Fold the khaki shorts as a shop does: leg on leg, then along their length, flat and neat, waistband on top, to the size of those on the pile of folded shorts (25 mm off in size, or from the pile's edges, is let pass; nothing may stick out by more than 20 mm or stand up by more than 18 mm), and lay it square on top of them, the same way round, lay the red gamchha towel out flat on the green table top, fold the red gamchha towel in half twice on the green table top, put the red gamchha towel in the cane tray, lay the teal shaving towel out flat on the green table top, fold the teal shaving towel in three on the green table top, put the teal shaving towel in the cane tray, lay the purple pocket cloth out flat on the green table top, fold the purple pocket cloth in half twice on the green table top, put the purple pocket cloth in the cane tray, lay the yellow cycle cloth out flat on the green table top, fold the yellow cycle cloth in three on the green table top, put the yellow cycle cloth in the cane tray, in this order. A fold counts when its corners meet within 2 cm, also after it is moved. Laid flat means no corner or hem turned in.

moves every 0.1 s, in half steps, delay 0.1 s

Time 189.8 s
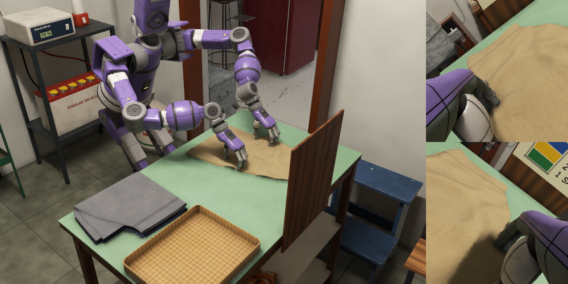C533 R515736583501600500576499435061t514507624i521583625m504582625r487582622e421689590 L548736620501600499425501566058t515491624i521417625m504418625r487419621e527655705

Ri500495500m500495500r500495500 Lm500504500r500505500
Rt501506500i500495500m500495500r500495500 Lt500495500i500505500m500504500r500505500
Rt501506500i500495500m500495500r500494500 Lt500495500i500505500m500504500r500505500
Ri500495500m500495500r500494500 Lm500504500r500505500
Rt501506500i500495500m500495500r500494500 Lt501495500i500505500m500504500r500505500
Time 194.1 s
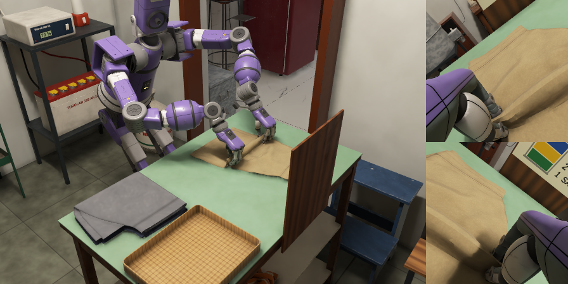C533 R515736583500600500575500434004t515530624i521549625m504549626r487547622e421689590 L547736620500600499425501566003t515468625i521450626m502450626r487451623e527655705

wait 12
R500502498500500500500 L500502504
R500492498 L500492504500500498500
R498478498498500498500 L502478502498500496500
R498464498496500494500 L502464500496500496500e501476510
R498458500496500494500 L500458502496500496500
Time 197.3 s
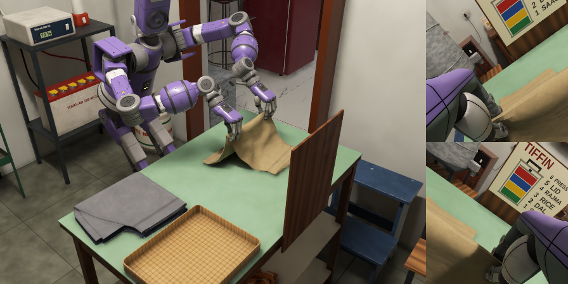C533 R515707582512599490575484435004t515531624i521550625m504550627r487547622e418679586 L548707620512599490426516565003t515467625i521450626m502450626r487451623e526640714

hold
R500490498498500498500 L502490500498500496500
R502480498496500494500 L504480498494500494500
R502466496491500488500 L504466498491500488500e496484508
R504458496487500485500 L504458498489500487500
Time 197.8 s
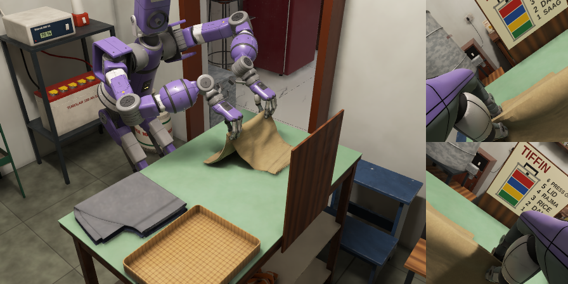C533 R515704582516598487574479436004t515531624i521550625m504550627r487547622e418678585 L549704620516598486427521564003t515467625i521450626m502450626r487451623e526639715

R504452494485500485500 L504452498487500485500
R504452496487500485500 L506452498485500485500
R504450496487500483500e492486494 L506452498485500485500
R504450494487500483500e492486494 L506450496485500483500
R504450494485500485500e496488496 L506450496487500483500
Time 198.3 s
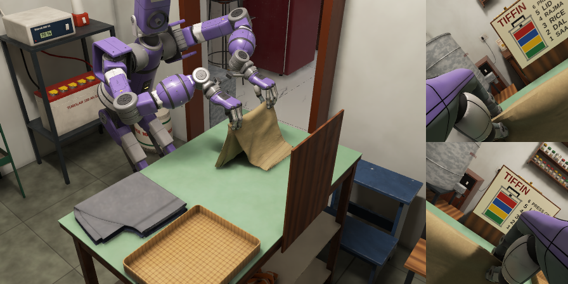C533 R517691580529592475570461440004t515531624i521550626m504550627r487547622e416675584 L550691618529592474431539561003t515467625i521450626m502450626r487451623e526636719

R504452496487500485500e494492496 L506452498487500485500
R504452496487500483500e494492496 L506452498485500485500
R504452496485500481500e494492496 L506450498485498483500
R504452494485500481500 L506452498485498481500
R504452494485500483500 L506452496485500481500e498494506
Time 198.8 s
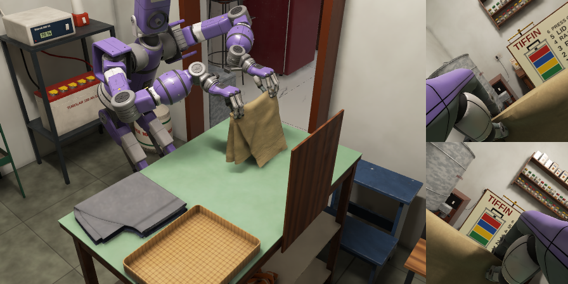C533 R519679579542583464563444445004t515532624i521550626m504550627r487547622e415673583 L552678617543583464438556555003t515467625i521450626m502450626r487451623e526635721

R504452496483500483500 L506454498483500483500
R504452496483500481500 L506452498483500481500
R504452496483500479500t504536484 L506454498483500481500
R504454494485500481500 L506454496485500481500
R504462496487500485500 L506462498487500485500e500498504
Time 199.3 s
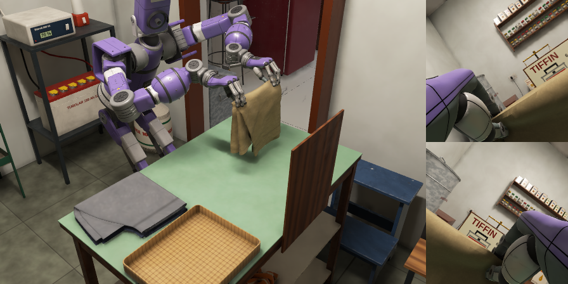C533 R520666577554569453552428455004t515532624i521551626m504551627r487547622e414673583 L553666615555569453448572546003t515467625i521450626m502450626r487451623e526635723

R502472496491500488500 L504474500489500491500
L502486500494500494500
R500496498498500498500
Li497523488
hold
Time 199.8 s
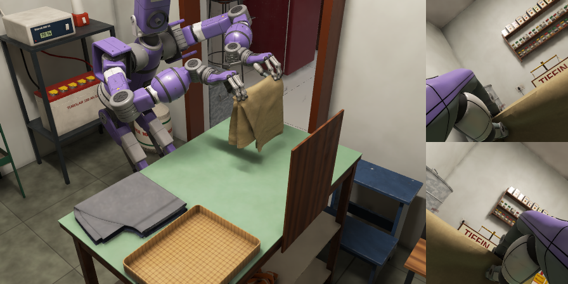C533 R521662577558565450549424458003t516532624i521551626m504551627r487547622e414673583 L554662615558564449452577542003t515467625i521450626m502450626r487451623e526635723

hold
hold
hold
hold
hold
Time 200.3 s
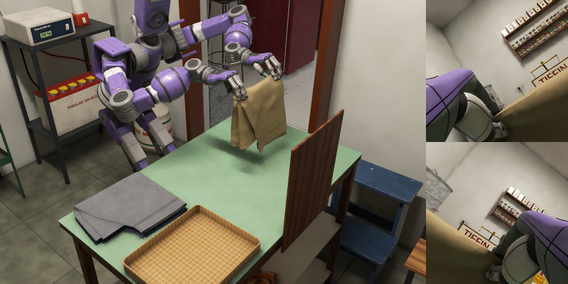C533 R521662577558565450549424458003t516532624i521551626m504551627r487547622e414673583 L554662615558564449452577542002t515467625i522449626m502450626r487451623e526635723

hold
hold
B500499500
B500497500
B499494500
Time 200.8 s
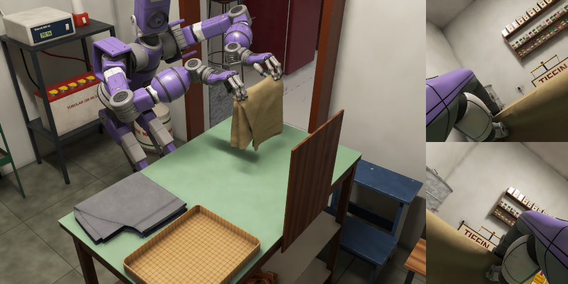C533 R521662577558565450549424458003t516532624i521551626m504551627r487547622e414673583 L554662615558564449452577542002t515467625i522449626m502450626r487451623e526635723

B498491499
B498488499
B498485499
L500500500 B497483499
B497481499
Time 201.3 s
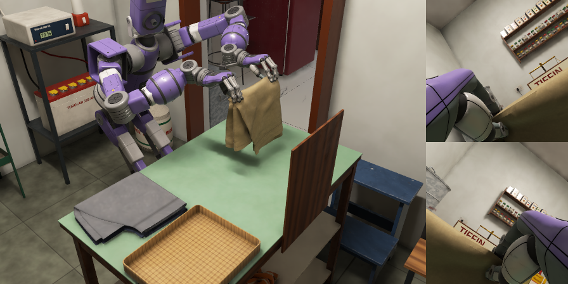C533 R515662572558565450549424458004t516532624i521551626m504551627r487547622e408673579 L549662610558564449452577542002t515467625i522449626m502450626r487451623e521635718

B496478499
B496476499
B495473498
B495471498
B495469498
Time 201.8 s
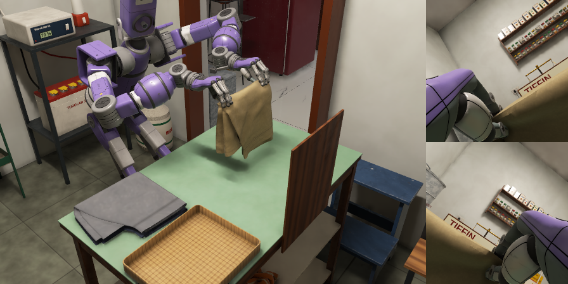C533 R505662563557565450549424457004t515532624i521551626m504551627r487547622e398673571 L538662601557564449452577542002t515467625i522449626m502450626r487451623e511635710

B495467498
B494466498
B494464498
B494463498
B494462498
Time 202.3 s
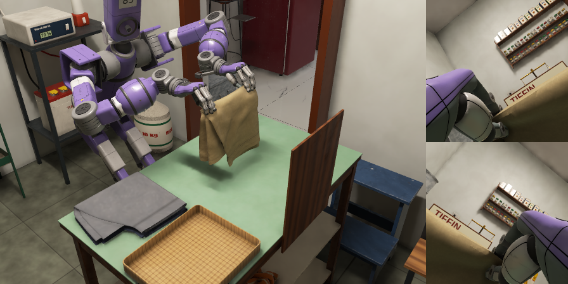C533 R489662551557565449548424457004t515532624i521551626m504551627r487547622e383673559 L523662589557564449452577543002t515467625i522449626m502450626r487451623e497635697

B493461498
B493459498
B493458497
B493458497
B493458497
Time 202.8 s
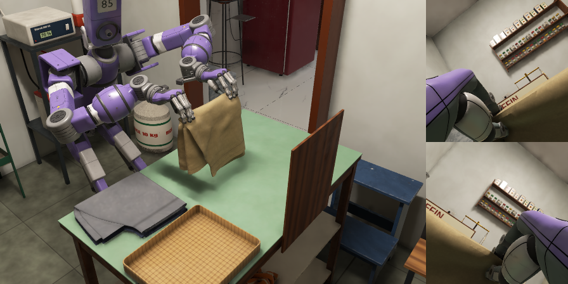C533 R471662537557565449548424457004t515532624i521551626m504551627r487547622e365673546 L505662574556564448453577543002t515467625i522449626m502450626r487451623e480635683

L502500502 B493458498
R498500500 B493458498
B493458498
B493459498
B493458497
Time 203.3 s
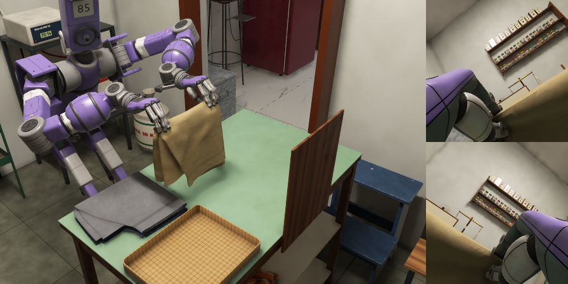C533 R453662522556565448547424456004t515532624i521551626m504551627r487547622e347673532 L488662559556564448453577544002t515467625i522449626m502450626r487451623e463635668

B493460497
B493461498
B493462498
B494463498
B494464498
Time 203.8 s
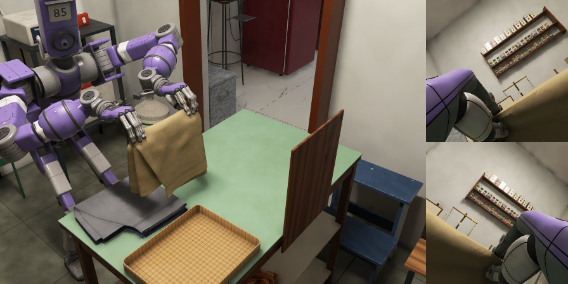C533 R436662509556565448547424456004t515532624i521551626m504551627r487547622e329673520 L471662546556564447453577544002t515467625i522449626m502450626r487451623e447635655

B495467498
B494468498
B495471498
B495473498
B496474499
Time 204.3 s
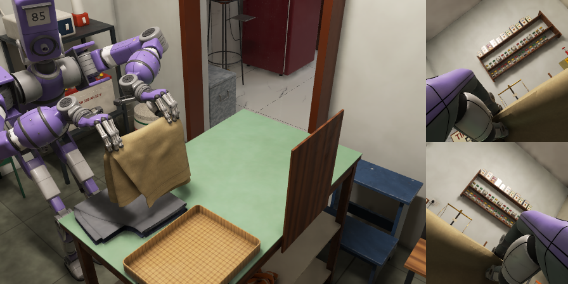C533 R422662498555565447547424455004t515532624i521551626m504551628r487547622e315673510 L457662535555564447454577544002t515467625i522449626m502450626r487451623e434635644

B496477499
B497480499
B497482499
B497484499
B498487499
